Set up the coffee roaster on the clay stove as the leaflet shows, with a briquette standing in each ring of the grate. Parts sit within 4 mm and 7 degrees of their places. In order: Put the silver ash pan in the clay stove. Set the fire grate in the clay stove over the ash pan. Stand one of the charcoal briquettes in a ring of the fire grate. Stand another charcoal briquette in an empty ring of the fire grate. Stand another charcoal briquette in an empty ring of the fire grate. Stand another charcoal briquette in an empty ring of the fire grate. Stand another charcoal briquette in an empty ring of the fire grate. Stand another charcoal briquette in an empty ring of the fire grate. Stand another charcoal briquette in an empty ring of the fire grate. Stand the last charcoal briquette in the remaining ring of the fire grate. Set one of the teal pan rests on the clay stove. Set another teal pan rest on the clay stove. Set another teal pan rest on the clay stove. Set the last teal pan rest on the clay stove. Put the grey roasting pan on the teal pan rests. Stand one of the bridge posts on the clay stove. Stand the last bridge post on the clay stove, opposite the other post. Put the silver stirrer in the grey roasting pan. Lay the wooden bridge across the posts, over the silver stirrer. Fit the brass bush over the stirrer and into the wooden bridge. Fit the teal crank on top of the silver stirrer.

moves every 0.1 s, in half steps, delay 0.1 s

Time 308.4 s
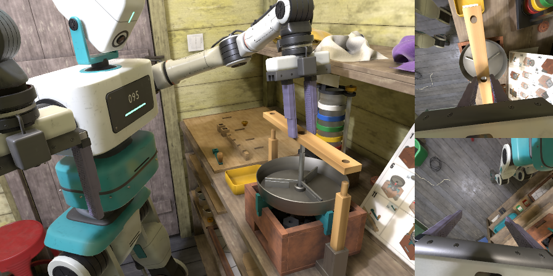C524 R443569329500600500561500579128e373527317 L550570404506598481596500527036e520531483

hold
hold
L500500500
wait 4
L500502500
L500504500
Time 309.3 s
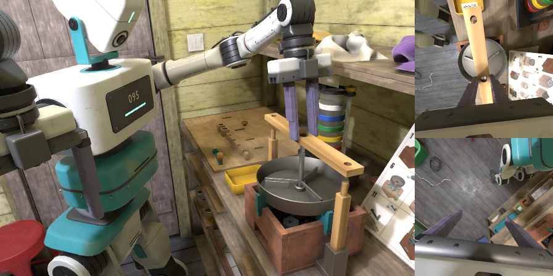C524 R443569329500600500561500579128e373527317 L551571404506598480596500527036e520532482

L498506501498500501500
L499508503
L501508502
L500508500
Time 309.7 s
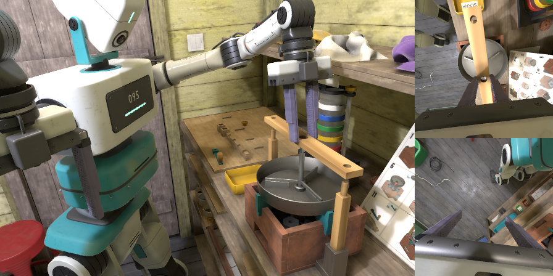C524 R443569329500600500561500579128e373527317 L551572404505598479596500527036e521533483

L499510498
L500510500
L501510502
L500510500
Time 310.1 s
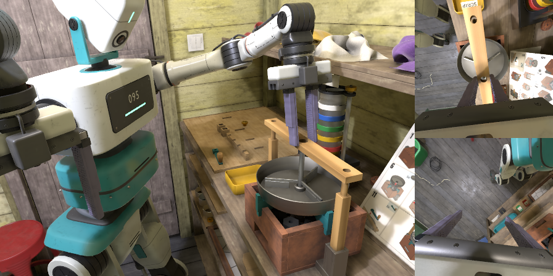C524 R443569329500600500561500579128e373527317 L551575404505598479596500527036e521534484

L500510500
L500510500
L498510501
L498510501
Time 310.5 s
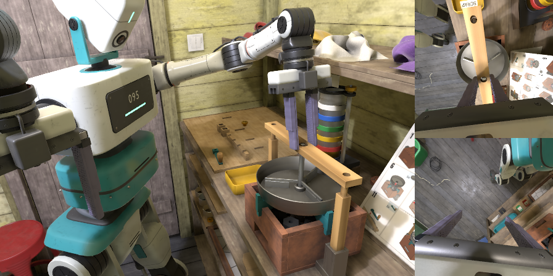C524 R443569329500600500561500579128e373527317 L551577404505598479596500527036e522536484

L500510500
L500510500
L500510500
L500510500
